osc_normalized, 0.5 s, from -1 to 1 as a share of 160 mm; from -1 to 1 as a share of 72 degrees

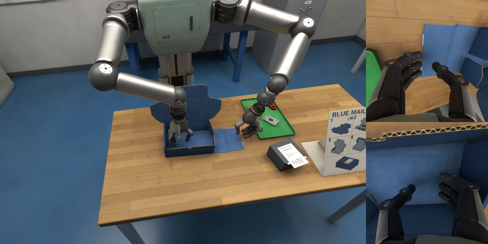R 387 -48 34, 0 0 -100, -7 -100 0, 49, tips 0 -34 145, 23 33 147, 0 33 147, -23 33 147. L 410 272 46, -2 -31 -95, -7 -95 31, 20, tips 0 20 145, 23 -18 147, 0 -18 147, -23 -18 147. Base. Camera 1056 -104 869, -69 8 -72, 16 99 -4

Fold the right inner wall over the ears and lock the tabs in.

[0.000, 0.004, -0.143, -0.002, 0.005, -0.005, 0.22, 0.000, 0.000, 0.000, 0.000, 0.000, 0.000, 0.000, 0.000, 0.000, 0.000, 0.000, 0.000, 0.022, -0.003, -0.165, 0.000, 0.002, -0.004, 0.68, 0.000, 0.000, 0.000, 0.000, 0.000, 0.000, 0.000, 0.000, 0.000, 0.000, 0.000, 0.000, 0.000, 0.000, 0.000]
